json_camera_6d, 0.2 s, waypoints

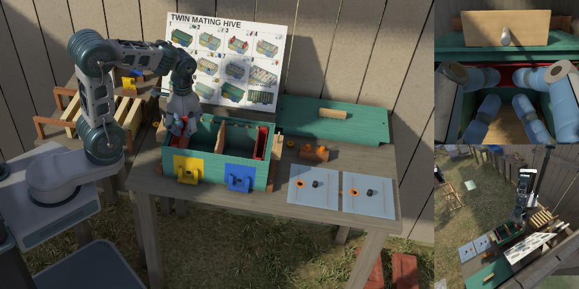R -109 -52 1585, -2 71 70, 84 -37 40, 28, tips 0 -23 157, 23 0 157, 0 23 157, -23 0 157. Base. Camera 1223, 2 -71 -70
{"arm": {"position": [-0.109, -0.052, 1.585], "rotation": [-0.549, -0.596, 0.586, 0.835, -0.374, 0.402], "gripper": 0.028, "thumb": [0.000, -0.023, 0.157], "index": [0.023, 0.000, 0.157], "middle": [0.000, 0.023, 0.157], "ring": [-0.023, 0.000, 0.157]}, "base": [0.000, 0.000, 0.000]}

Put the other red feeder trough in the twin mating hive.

{"arm": {"position": [-0.118, -0.083, 1.565], "rotation": [-0.582, -0.581, 0.570, 0.813, -0.398, 0.425], "gripper": 0.027, "thumb": [0.000, -0.023, 0.158], "index": [0.024, 0.000, 0.157], "middle": [0.000, 0.023, 0.157], "ring": [-0.023, 0.000, 0.157]}, "base": [0.000, 0.000, 0.000]}
